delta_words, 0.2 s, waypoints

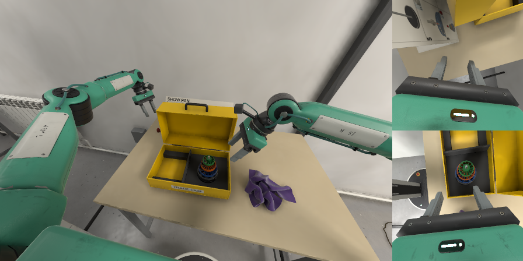R 136 366 324, -46 88 6, 11 -1 99, 68. L -274 426 676, 28 94 -21, -60 0 -80, 47. Base. Camera 629, 0 64 77, 100 0 0

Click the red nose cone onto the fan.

R right 0 L left 2 down 29 away 14 tipnear 1 ccw 15 tipright 2 B500500500
